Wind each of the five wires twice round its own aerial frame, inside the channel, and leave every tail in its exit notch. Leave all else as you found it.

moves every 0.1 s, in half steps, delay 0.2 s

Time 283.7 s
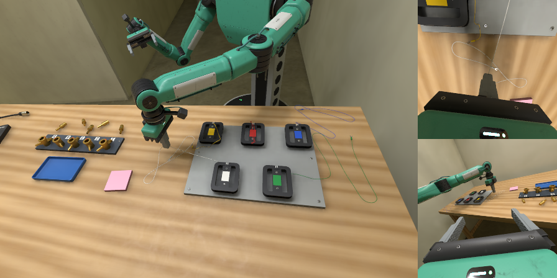C547 R408599492535516407406514467110e432659588 L442635366498600499468499405000e524582412

L504496502501500502500
hold
hold
R503498501 L501498502
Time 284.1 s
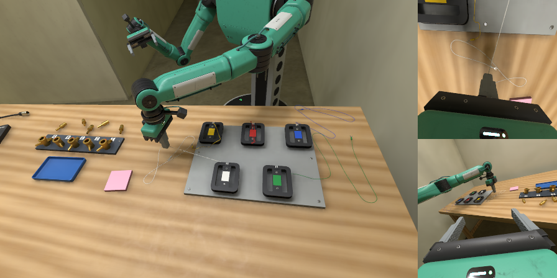C547 R408599492535516408406513467110e432659588 L442635366498600499468498405000e524582413

hold
hold
L485504481488494511500
L471510457480486521500
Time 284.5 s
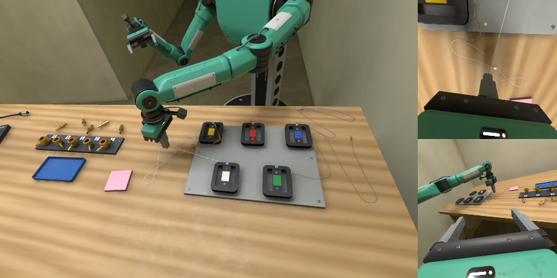C547 R408599492535516407406514467110e432659588 L442635366497600499469499405000e524582413

L471510445479482526500
L473506441480480528500
L479502440482480527500
L481500438483478528500
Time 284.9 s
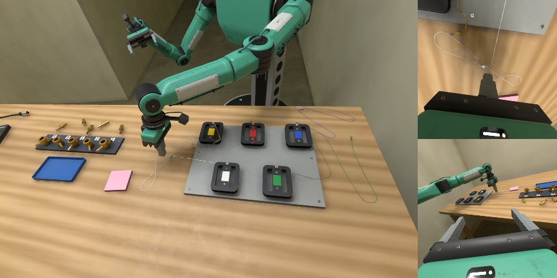C547 R409599492535516408406513467110e432659588 L438637357487598487478484404000e526583412

L487496437484478530500
L493494435484478530500
R500500500 L501494432484476530500
L507494431484476530500
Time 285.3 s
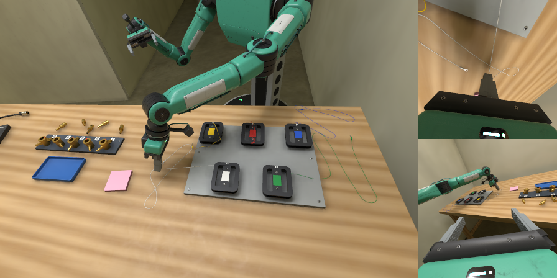C547 R408599492534516407406513467110e432659588 L437638342473592471499470405000e529585410

L513494429487476531500
L519494427488476529500
L529494425488474529500
L539494426490474528500
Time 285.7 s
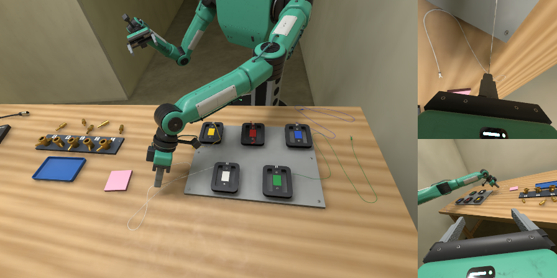C547 R408599492534516407406513467110e432659588 L440637326464582456523462411000e534588407

L552494427493472526500
L564492426498470526500
R501498502 L579496431503470522500
L587500439508468519500
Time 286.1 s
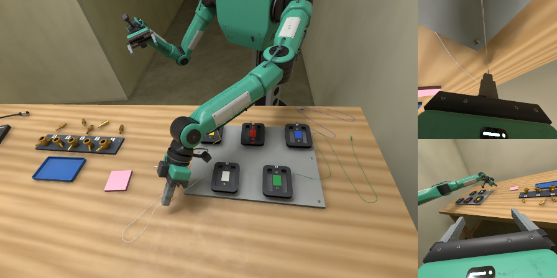C547 R408599492534516407406513467110e432659588 L449636311460572443548463420000e541590404

R501498502 L592502451513468516500
L593500462518470512500
L583500476521470510500
L569502488523470509500
